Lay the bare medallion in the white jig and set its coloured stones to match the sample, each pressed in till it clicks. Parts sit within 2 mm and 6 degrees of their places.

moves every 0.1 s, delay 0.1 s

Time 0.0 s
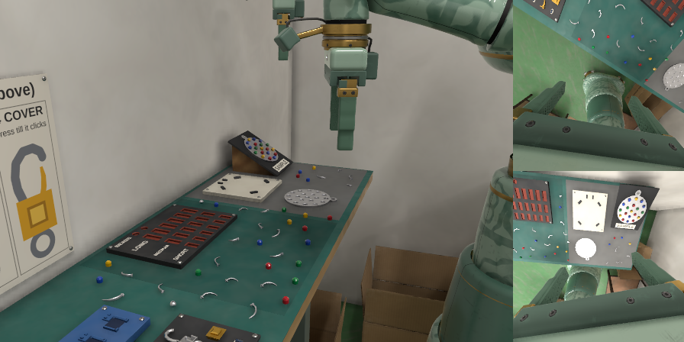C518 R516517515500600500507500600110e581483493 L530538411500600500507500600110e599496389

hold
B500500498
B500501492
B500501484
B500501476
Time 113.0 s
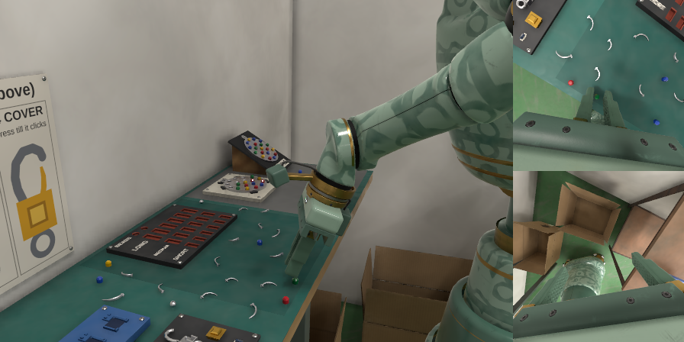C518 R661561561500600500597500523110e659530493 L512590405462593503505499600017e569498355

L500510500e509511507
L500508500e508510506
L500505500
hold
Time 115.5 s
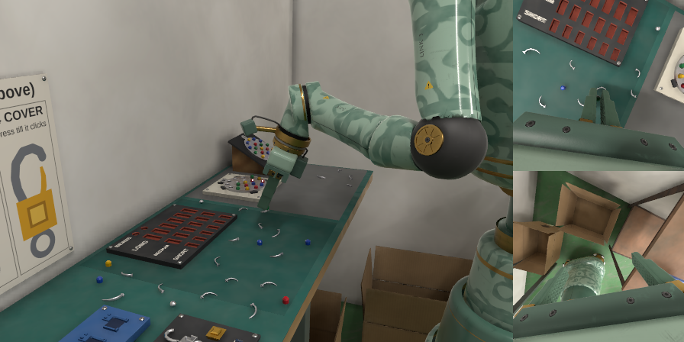C518 R661561561500600500597500523110e659530493 L501583461463593508521500598008e560538396

L489499554501505500500
L489499554500505500500
L489500553500505500500e479507545
L489499553501505500500e478502543
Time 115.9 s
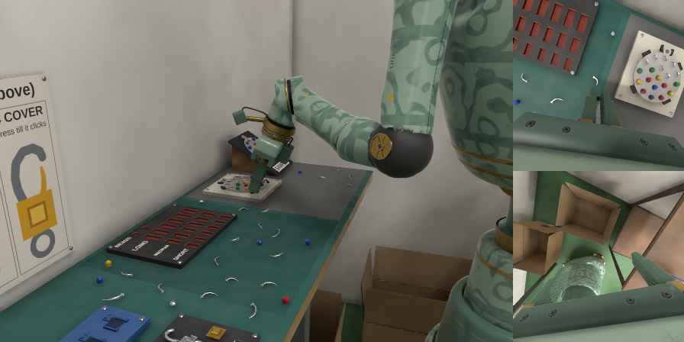C518 R661561561500600500597500523110e659530493 L496583485464593510528500596008e551543416

L489499553501505500500e479499543
L489500553501505501500e480496543
L490503549501504500500e481493539
L491505543501504500500
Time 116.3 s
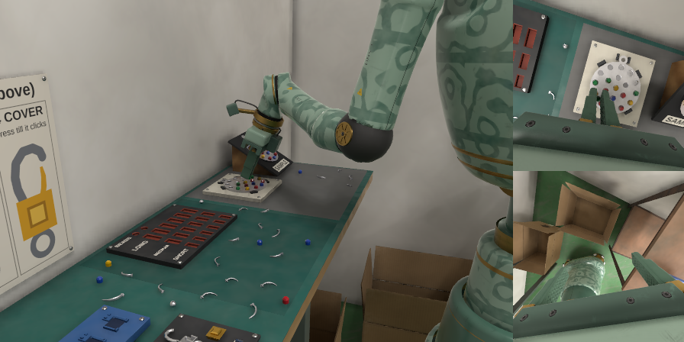C518 R661561561500600500597500523110e659530493 L491584507465593513534500594008e543541435

L494507533501504500500
L496506523501503500500
L499504511
L500502503
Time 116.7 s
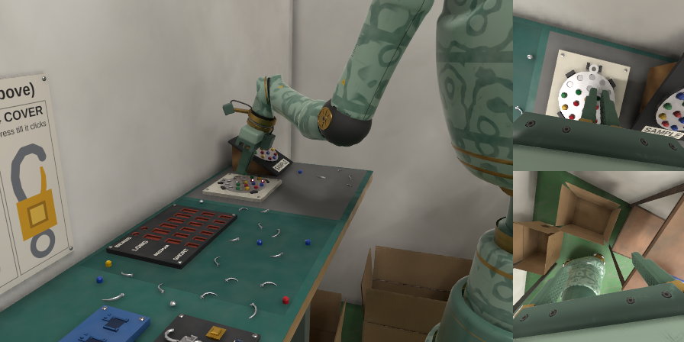C518 R661561561500600500597500523110e659530493 L489586518465593515538500592008e539538444

hold
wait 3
L501499499
L502500499
hold
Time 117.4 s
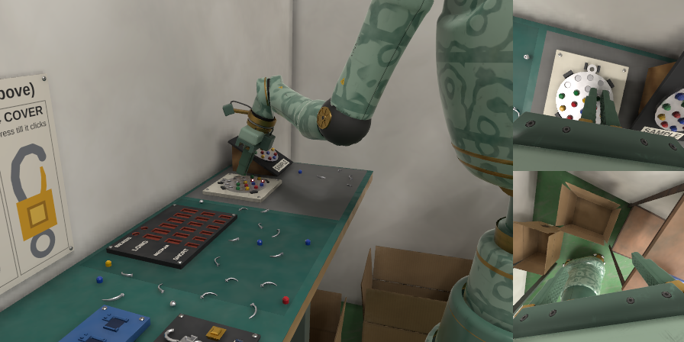C518 R661561561500600500597500523110e659530493 L489586518465593515538499592008e539538444

hold
hold
L500505500
L500510500
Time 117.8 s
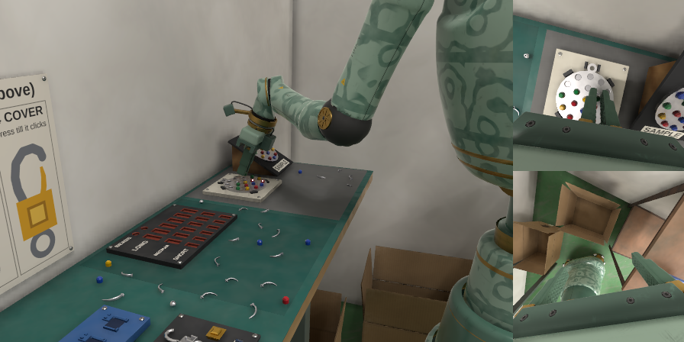C518 R661561561500600500597500523110e659530493 L489587518466593515538499592008e539538444

L500510500
L500509500
L500510500
L499512500
